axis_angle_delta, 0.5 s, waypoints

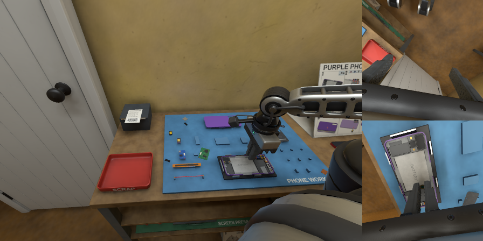R 242 -426 61, 0 0 -100, 85 -52 0, 9. L 300 150 305, 0 0 -100, 0 100 0, 110. Base. Head -35 39. Camera 110 -49 476, 63 -44 -64, -57 -82 0

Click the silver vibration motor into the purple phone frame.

right position: 3.8 6.4 -1.2; rotation: 0.80 -0.56 -0.23 0.3; gripper: 0.8
left position: 0.0 0.0 0.0
head: 0.1 0.0
